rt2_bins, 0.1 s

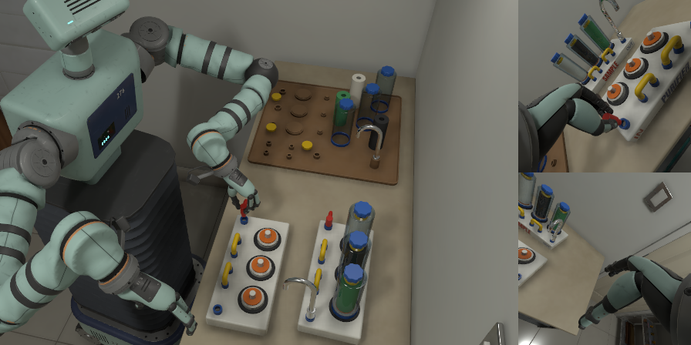R 471 -404 1127, 0 0 -100, 100 0 0, 81, tips 13 -10 103, 18 89 104, 3 90 105. L 430 2 917, -1 -1 -100, -100 4 1, 10, tips 13 -26 105, 18 -48 106, 4 -50 106. Base. Camera 764 -700 1906, -26 62 -74, 93 38 0

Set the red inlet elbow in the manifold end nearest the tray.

0 128 128 128 128 128 128 0 128 128 128 128 128 128 128 128 128 128 128 126 129 128 128 255 128 128 128 128 128 128 128 128 128 128 128 128
